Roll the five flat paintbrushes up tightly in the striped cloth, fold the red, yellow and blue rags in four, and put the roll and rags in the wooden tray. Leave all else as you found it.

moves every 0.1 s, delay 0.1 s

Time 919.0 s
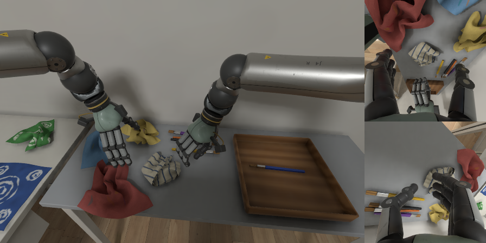C541 R509617343465593486417462459031t500475645i523523647m500523646r477523647e595533308 L461604346534594498507500600126t500576645i523425646m500426647r477426647e386521292

R501503497498515508500
R501503497498515508500
R501504497498515507500
R501504497498514507500
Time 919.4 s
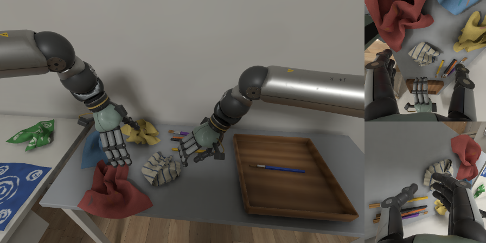C541 R509618342452587493415451479031t500475645i523523647m500523646r477523647e606541304 L461604346534594497507500600126t500576645i523425646m500426647r477426647e386521292

R500503497498514508500
R499504497498514508500
R497509497498511506500
R494514498499508504500
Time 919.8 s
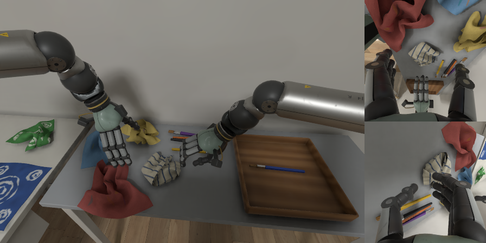C541 R508620341442581501419442500031t500475645i523523647m500523646r477523647e614549300 L461604346534594498507500600126t500576645i523425646m500426647r477426647e386521293

R490518499
R488519500500501501500e492510508
R491514500e492505507
R495508500
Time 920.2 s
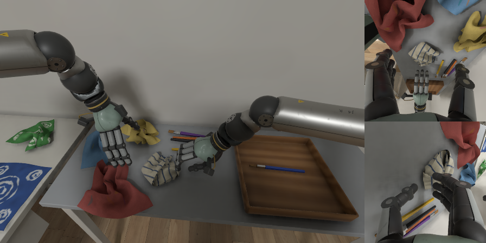C541 R504627341439579504421439506031t500475645i523523647m500523646r477523647e613554301 L461603346534594498507500600126t500576645i523425646m500426647r477426647e386521293

R498503499
hold
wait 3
R500499499
R499499499
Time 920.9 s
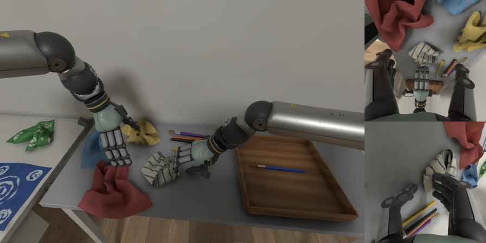C541 R503630341439579504421439506031t500475645i523523647m500523646r477523647e612556302 L461604346534594498507500600126t500576645i523425646m500426647r477426647e386521293

R497499500
R495499500
R493499500
R493500500
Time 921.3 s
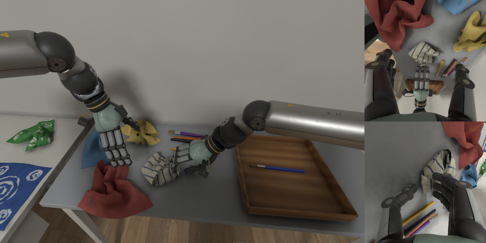C541 R501630342439579504421439506031t500475645i523523647m500523646r477523647e611556302 L461604346534594498507500600126t500576645i523425646m500426647r477426647e386521293

R494500500
R494499499
R493499499501500501500
R493499500
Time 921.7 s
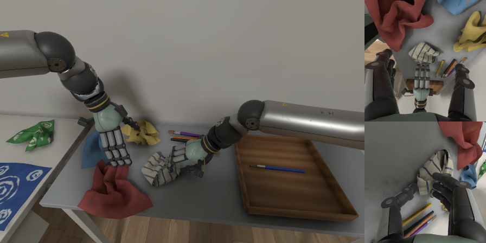C541 R498630342439579505421439506031t500475645i523523647m500523646r477523647e608556304 L461604346534594498507500600126t500576645i523425646m500426647r477426647e386521293

R494499500
R495499500
R496499499
R498499499
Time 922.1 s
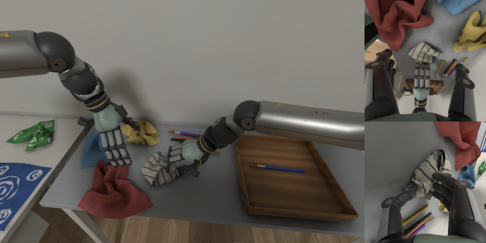C541 R495630342438579505422438506031t500475645i523523647m500523646r477523647e607557305 L461604346534594498507500600126t500576645i523425646m500426647r477426647e386521293

hold
R500499499500501500500
hold
hold
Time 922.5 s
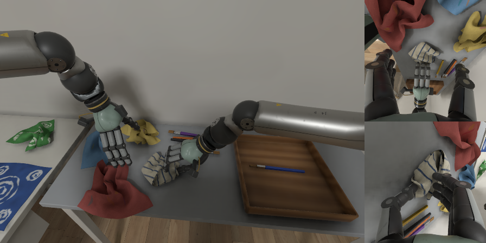C541 R494630342438579505422438506031t500475645i523523647m500523646r477523647e606557305 L461604346534594498507500600126t500576645i523425646m500426647r477426647e386521293

R501500499500500499500t500502500i500498500m500499500r500498500
R501500499500500497500t500505500i500495500m500495500r500495500
R500500499500500493500
R500501499499500490500t500501500i500499500m500499500r500499500
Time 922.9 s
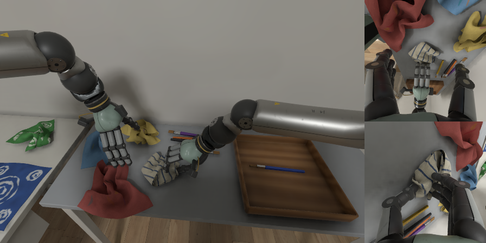C541 R494631342441581505420441506026t500478645i523520647m500521647r477520647e605556306 L461604346534594498507500600126t500576645i523425646m500426647r477426647e386521293

R499501499498500488500t500506498i500497499m500498499r500497499
R499501499499500487500t500511496i500494498m500495498r500494498
R500501499499500486500t500513495i500493498m500494498r500493498
R500502498499500486500t500509497m500495499
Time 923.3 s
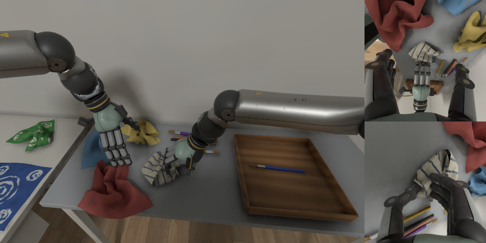C541 R494632342457590504410456507015t500485643i523516646m500517645r477516645e596550310 L461604346534594498507500600126t500576645i523425646m500426647r477426647e386521293

R499501498499500487500t500503499r500498500e469483508
R500502498499500489500t500499502i500500501m500499501
R500500499499500492500t500497502m500501501r500501501
R500500499499500495500t500496502i500501501
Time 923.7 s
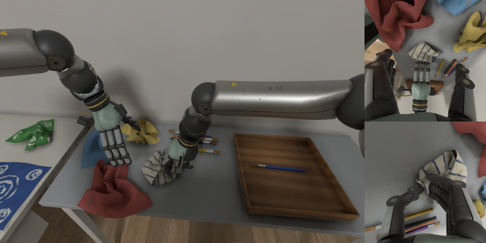C541 R494632342473596502404473507007t500490642i523513645m500514645r477513645e583543314 L461603346534594497507500600126t500576645i523425646m500426647r477426647e386521292

Rt500497502
Rm500501501
Rt500498502
Rt500498501
hold
Rr500500501
R501500499
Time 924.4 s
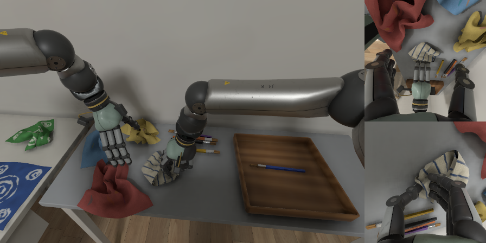C541 R494632341476597502403476508013t500485645i523513646m500515646r477513646e579542314 L461603346534594497507500600126t500576645i523425646m500426647r477426647e386521292

R501501499
R500501499
R500501499
R500501499
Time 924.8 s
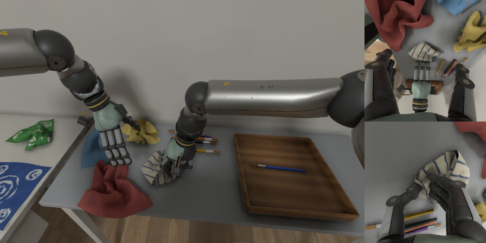C541 R494633342476597502403476508013t500485645i523513646m500515646r477514647e579542314 L461603346534594498507500600126t500576645i523425646m500426647r477426647e386521292

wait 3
Rt500503499i500499500m500498499r500499499
Rt500507498i500496500m500496499r500496499
Rt500511496i500494499m500494498r500494498
Rt500510496i500494498m500494498
R501500499t500508497m500495499r500495499
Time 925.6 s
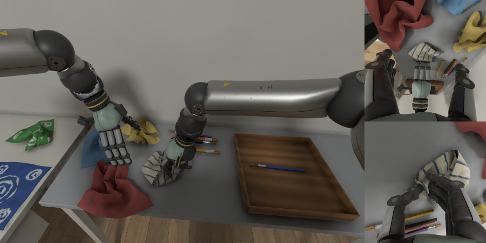C541 R494633342476597502403476508004t500490643i523510646m500512645r477510646e579543314 L461603346534594497507500600126t500576645i523425646m500426647r477426647e386521292

R501501499i500497499m500496499
R500501499m500495499
R500501499t500505498i500498500r500498499
Ri500498500m500494498
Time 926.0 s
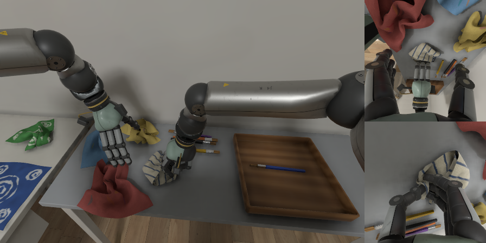C541 R494634342476597502403476508000t500495642i523506644m500512646r477506645e579543314 L461603346534594498507500600126t500576645i523425646m500426647r477426647e386521292

R501501498
Rr500499500
hold
Rr500499500
R500501499m500493498
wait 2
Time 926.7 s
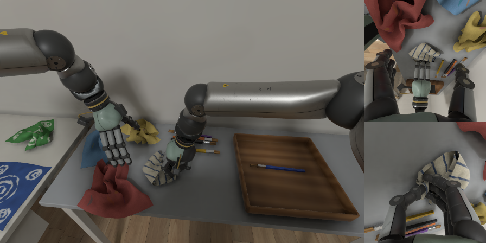C541 R494634342476597502403476508000t500495642i523504644m500512646r477504644e579543315 L461603346534594498507500600126t500576645i523425646m500426647r477426647e386521292

Ri500499500
hold
Rr500499500
Rt500506498
hold
hold
R501500499r500499500
Ri500499500m500492498
R501501499
Rt500506497r500499500
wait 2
R501499499r500499500
R501497499
R500492499i500499500
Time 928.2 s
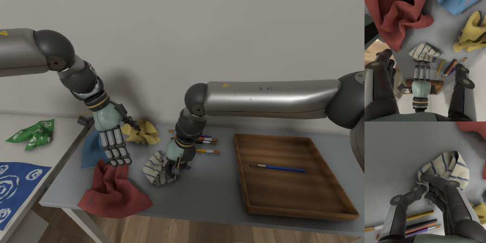C541 R494634342476597502403476508000t500495642i523503644m500512646r477503644e579543314 L461603346534594498507500600126t500576645i523425646m500426647r477426647e386521292

R500488498
R501484498t500507497m500491497
R501482499
R501482500r500499500
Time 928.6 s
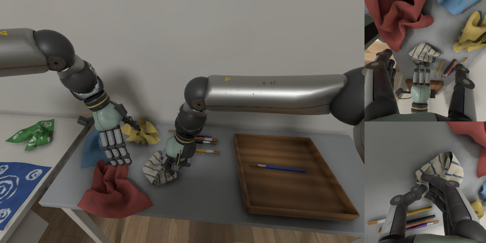C541 R494628341476597502403476508000t500495642i523502644m500512647r477503644e579541314 L461603346534594497507500600126t500576645i523425646m500426647r477426647e386521292

R501482499
R501484499
R501486499i500499500
R501490499
